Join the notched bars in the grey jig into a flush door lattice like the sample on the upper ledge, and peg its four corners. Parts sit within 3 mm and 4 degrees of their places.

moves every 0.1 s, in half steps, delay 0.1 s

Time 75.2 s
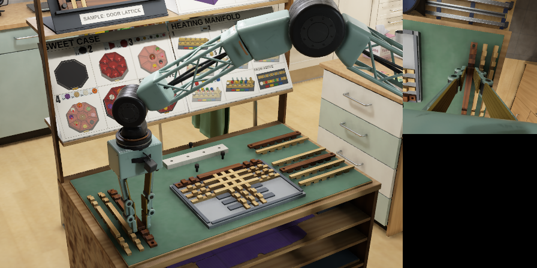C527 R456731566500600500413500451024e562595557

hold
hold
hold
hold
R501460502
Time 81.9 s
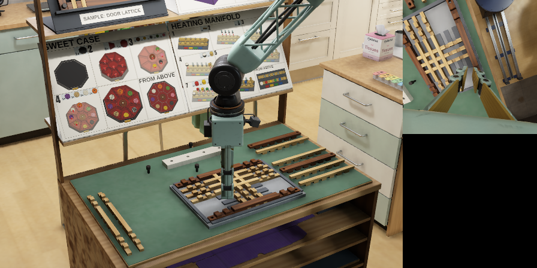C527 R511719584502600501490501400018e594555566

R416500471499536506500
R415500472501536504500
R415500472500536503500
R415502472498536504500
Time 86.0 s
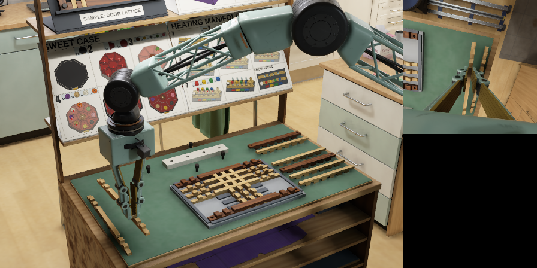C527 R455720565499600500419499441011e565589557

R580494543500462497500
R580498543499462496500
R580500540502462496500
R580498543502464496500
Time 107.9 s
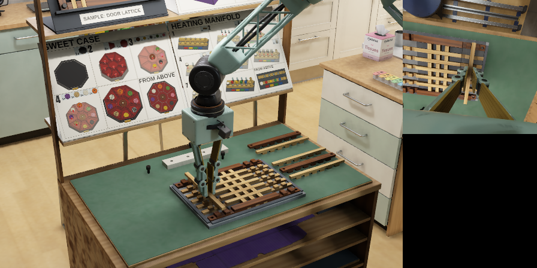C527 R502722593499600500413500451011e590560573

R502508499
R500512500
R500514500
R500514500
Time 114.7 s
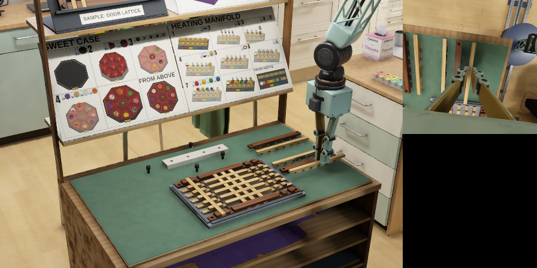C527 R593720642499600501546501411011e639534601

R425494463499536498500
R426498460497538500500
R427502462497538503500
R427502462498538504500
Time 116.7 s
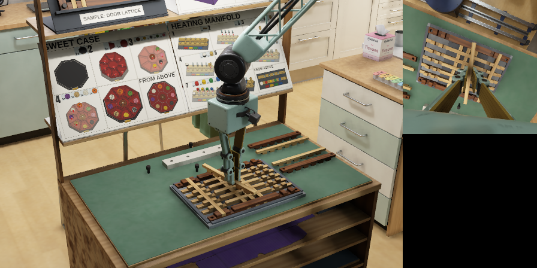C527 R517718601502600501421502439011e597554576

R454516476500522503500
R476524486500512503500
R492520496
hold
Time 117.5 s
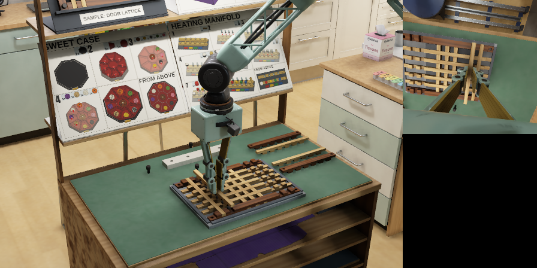C527 R508722597500600500413500451011e593558575

hold
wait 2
R500504500
R500508500
R500512500
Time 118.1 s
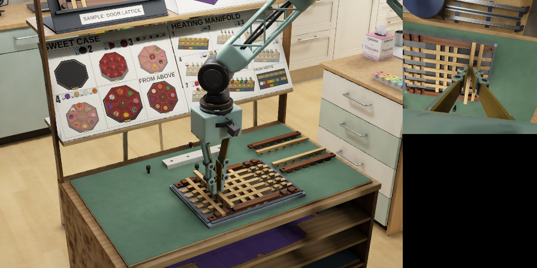C527 R508723597500600500413500451011e592558575

R500514500
R500514500
R500514500
R502508499
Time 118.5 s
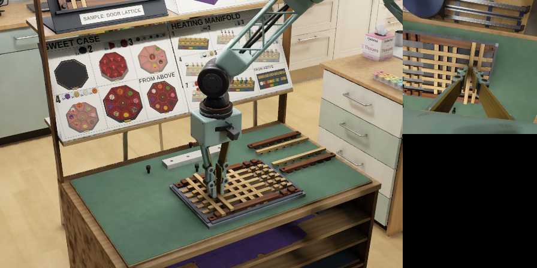C527 R508725597500600500413500451011e591559575

hold
R500502500
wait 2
R500502500500500500511
hold
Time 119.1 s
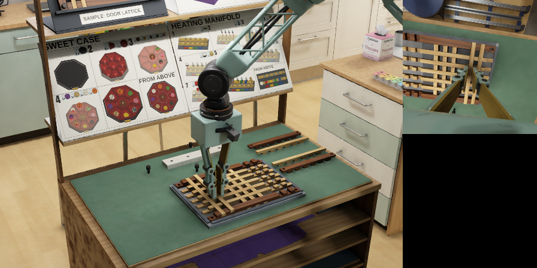C527 R508726597500600500413500451011e591560575

hold
hold
hold
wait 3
R513476510500494500500
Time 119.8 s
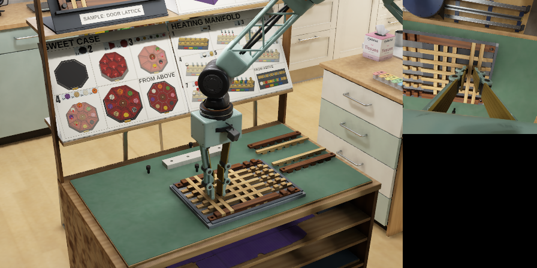C527 R508726597500600500413500451023e591560575

R528452518500484500500
R547454531500474500500
R557484541500468500500
R565500547499464498500
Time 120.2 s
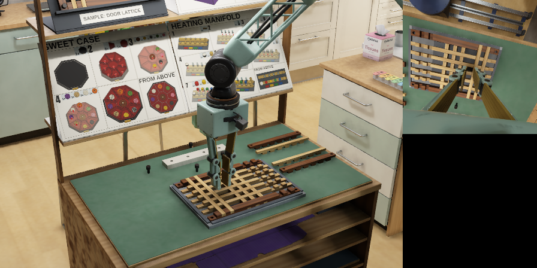C527 R515719601499600500420500440023e599552578

R567498546499464498508
R567496546500464497500
R565498547502464499500
R567498546502464499500
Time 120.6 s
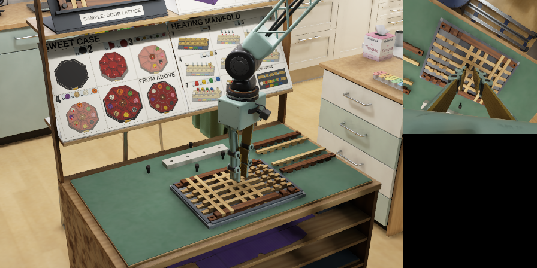C527 R529719611499600499439499420030e607548584

R567498546500464497500
R565498545502464496500
R564498546502464496500
R565498545502464496500
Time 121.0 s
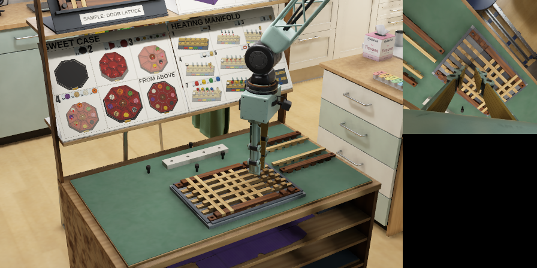C527 R543718621499600499463499407031e615544589

R565498547502464499500
R567500546502464499500
R567498546502464499500
R565498545502464496500
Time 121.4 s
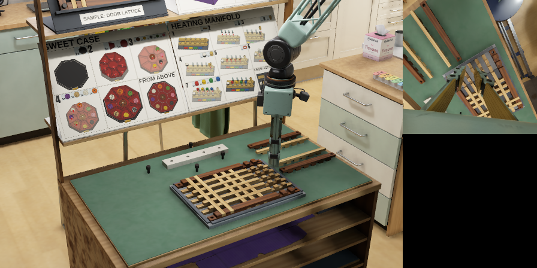C527 R557718631498600499489499401031e623541595

R567498543502464496500
R565498545502464496500
R565498547502466499500
R565498547502464499500
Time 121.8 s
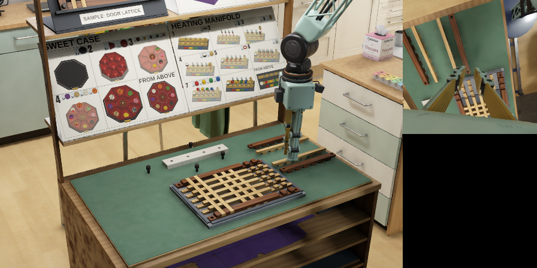C527 R571718640499600499517499401030e630538600

R567500546503464497500
R564504543502466496500
R559510540502468496500
R539522528500478497500
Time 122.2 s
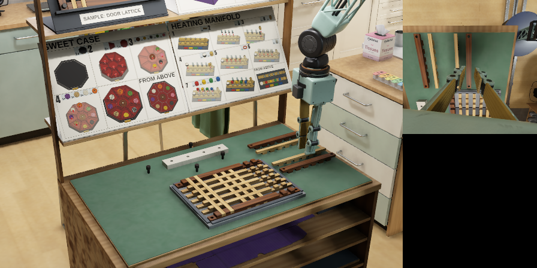C527 R585718650499600499541500409031e637537606

R517528512502490499500
R504522505
R500510500
hold
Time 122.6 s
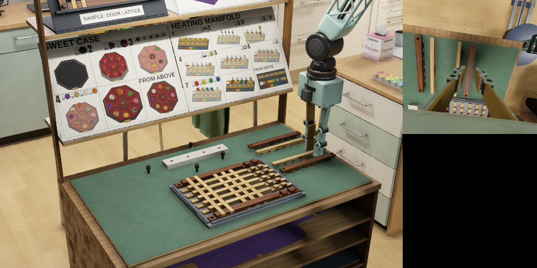C527 R589723653499600499548500412031e636539609

hold
hold
R500520500
R500538500
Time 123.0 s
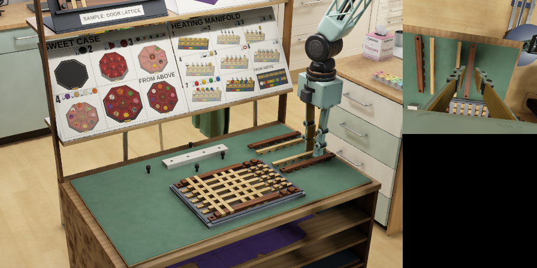C527 R589723653499600500548500412031e635540610

R500540500
R502526499
hold
R500504500
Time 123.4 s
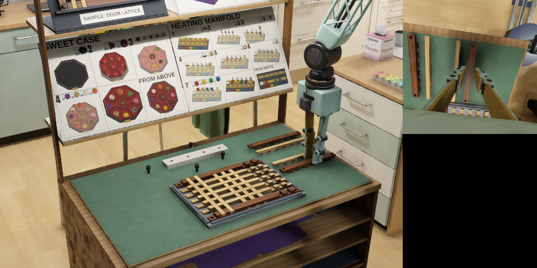C527 R589730653500600500548500412031e632543613

hold
R500500500500500500470
hold
hold
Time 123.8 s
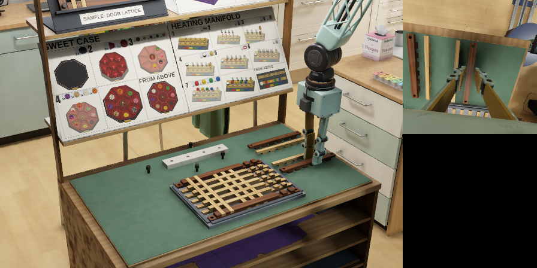C527 R589730653500600500548500412024e632543613

hold
hold
hold
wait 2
R497460500
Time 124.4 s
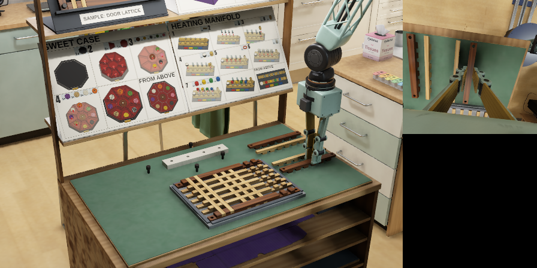C527 R589730653500600500548500412019e632543613

R491424495500504500500
R467428476500516500500
R437466459499530498500
R421492448497536497500
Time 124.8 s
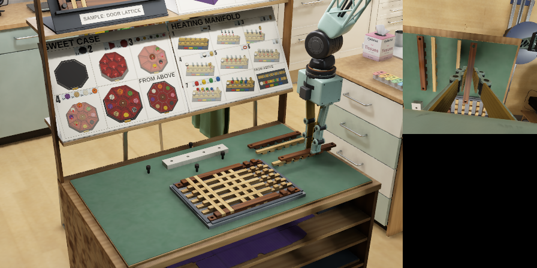C527 R584718650499600501541501409019e635537604

R419498445499538498500
R420502447500536503500
R421502446498536504500
R421500446498538504500
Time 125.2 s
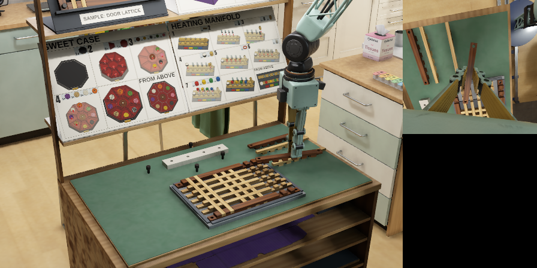C527 R567718638502600501514501401019e625540597

R420502447498538504500
R421502446498538504500
R420500447498538504500
R420500447498538504500
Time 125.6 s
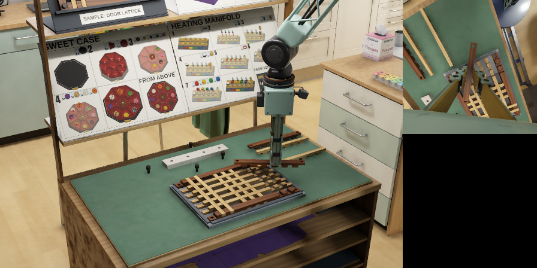C527 R551718627501600501486501401019e616543590

R420500447498536504500
R421502446498536504500
R420500447498538504500
R420502447500538503500
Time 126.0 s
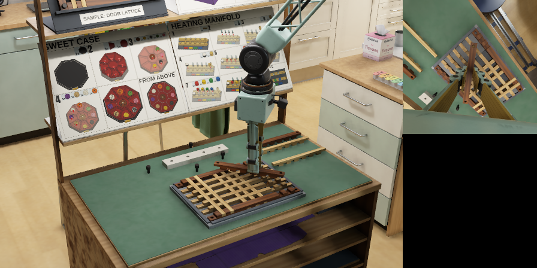C527 R534718615501600501459501409019e607548584

R420500447500538503500
R421500446498538504500
R421502446498538504500
R421502446498536504500
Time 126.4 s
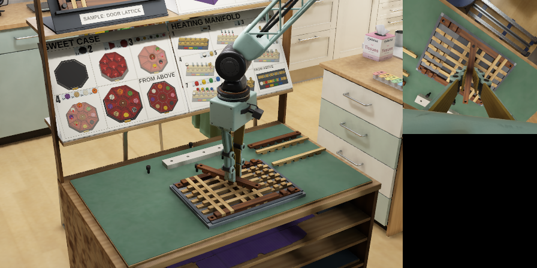C527 R517718604501600501435501424019e598554577

R421502448500536503500
R422502450500536503500
R429504452498534504500
R451516465498522504500
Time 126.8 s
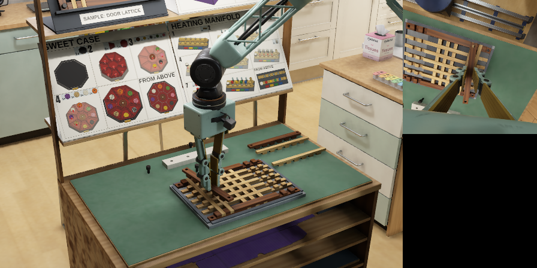C527 R500718593502600501417502444019e588561571

R475524482498510504500
R492520496498504504500
R498508501
R501502502
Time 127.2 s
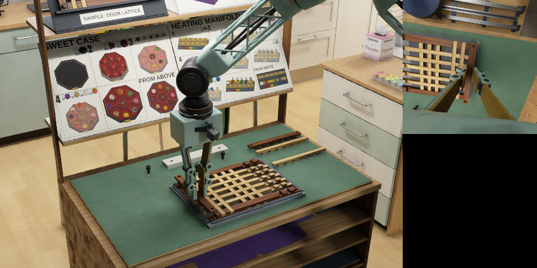C527 R495722589500600500413500451019e586564570

hold
hold
hold
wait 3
R500504500
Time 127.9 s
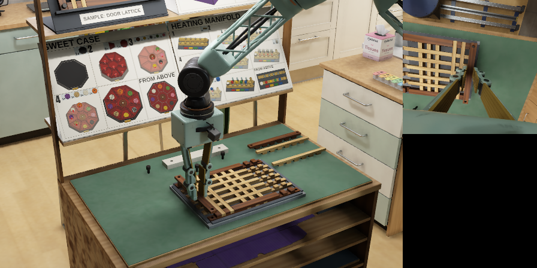C527 R495722589500600500413500451019e586564570

R500508500
R500512500
R500514500
R500516500
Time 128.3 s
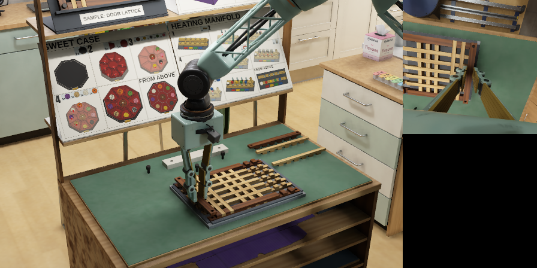C527 R495724589500600500413500451019e585565571

R500514500
R500508500
hold
R500502500
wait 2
R500502500500500500511
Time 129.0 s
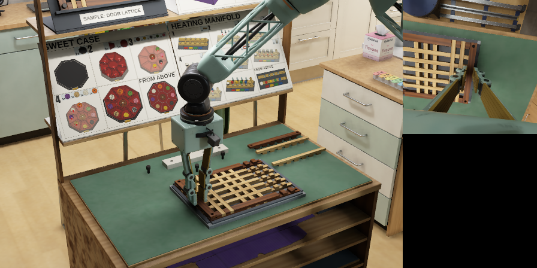C527 R495726589500600500413500451019e584566571

hold
hold
hold
hold
hold
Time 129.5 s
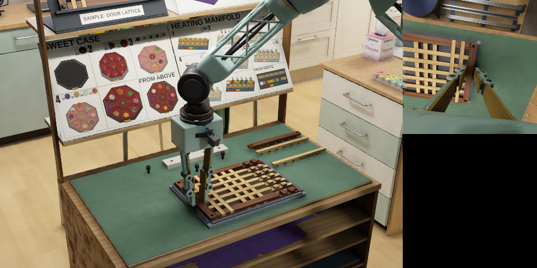C527 R495726589500600500413500451030e584566571

R515476511500494500500
R530452524500486500500
R550454542500476500500
R563484554500468500500
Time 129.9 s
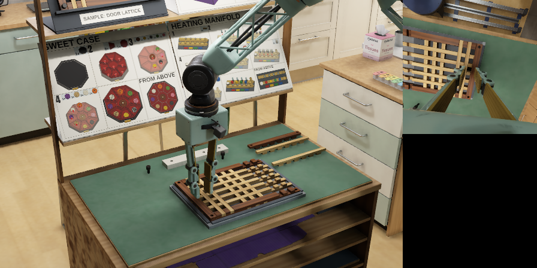C527 R501719594499600500418500443031e590559573

R571502561499464498500
R574496561499462498492
R572498559500462497500
R572498559500464497500
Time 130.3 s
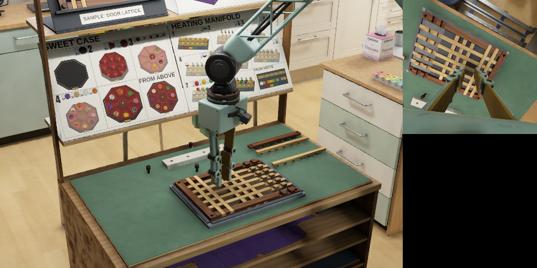C527 R516719607499600499437499423029e599553580

R572498559500464497500
R572498562503464497500
R572498559503464497500
R572498559502464496500
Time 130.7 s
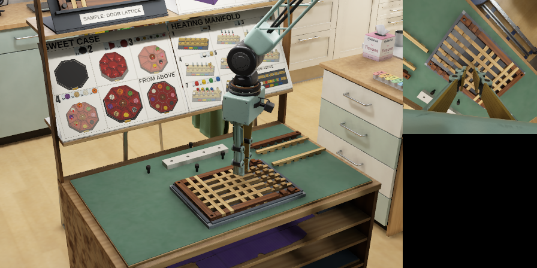C527 R532718620499600500460499408023e608548587

R571498561502464496500
R571498561500464497500
R572498559502464499500
R574500561503464497500
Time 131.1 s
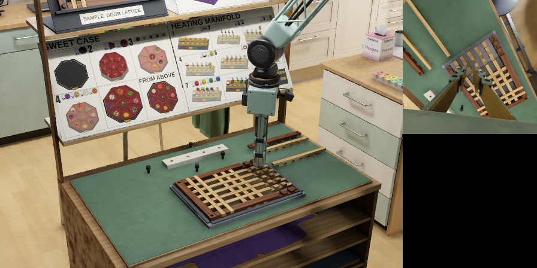C527 R547718633499600499486499401023e616545595

R572496559503464497500
R571498561502464496500
R571498561500464497500
R571498561500464497500
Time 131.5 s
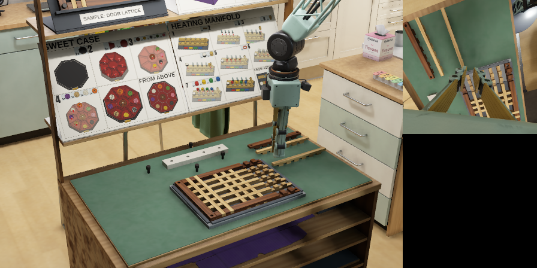C527 R562718645499600499513499401023e625542602

R572498559503464497500
R572500559503464497500
R570504556503464497500
R562510553503468497500
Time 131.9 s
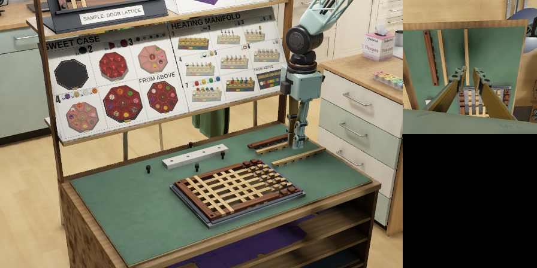C527 R577718658499600499539500408023e633541609

R542520535502480496500
R520528517502492496500
R504522505
R500510500502500499500
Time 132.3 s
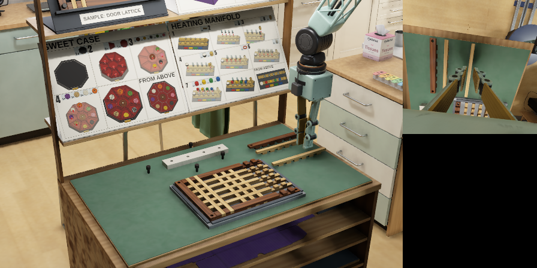C527 R583722663500600499548499412023e634543614

hold
R500502500
hold
hold
